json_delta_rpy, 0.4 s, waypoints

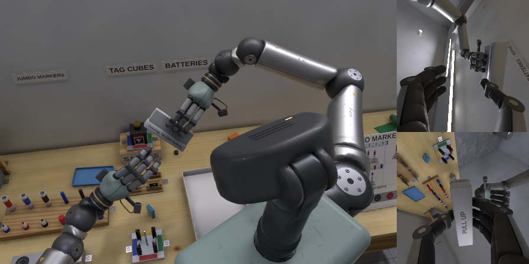R 514 -105 424, -3 81 -59, -76 36 54, 25, tips 0 -21 144, 23 21 146, 0 21 146, -23 21 146. L 454 24 432, 0 -89 45, 77 -29 -57, 66, tips 0 43 145, 23 -41 147, 0 -41 147, -23 -41 147. Base. Camera -65 248 1071, 57 -42 -71, -59 -81 1

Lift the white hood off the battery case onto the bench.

{"right": {"position": {"x": -44.6, "y": 40.7, "z": 59.9}, "rotation": {"roll": 9.5, "pitch": -0.3, "yaw": 2.2}, "grip": 0.08, "thumb": {"thumb_x": 0.0, "thumb_y": 34.4, "thumb_z": -18.7}, "index": {"index_x": 0.0, "index_y": -19.8, "index_z": -7.8}, "middle": {"middle_x": 0.0, "middle_y": -19.8, "middle_z": -7.8}, "ring": {"ring_x": 0.0, "ring_y": -19.8, "ring_z": -7.8}}, "left": {"position": {"x": -0.1, "y": 0.0, "z": 0.2}, "grip": 0.53, "thumb": {"thumb_x": 0.0, "thumb_y": -0.3, "thumb_z": 0.7}, "index": {"index_x": 0.0, "index_y": -0.4, "index_z": 0.0}, "middle": {"middle_x": 0.0, "middle_y": -0.4, "middle_z": 0.0}, "ring": {"ring_x": 0.0, "ring_y": -0.4, "ring_z": 0.0}}, "base": {"forward": 0.1, "left": 0.0, "turn_left": 0.0}}
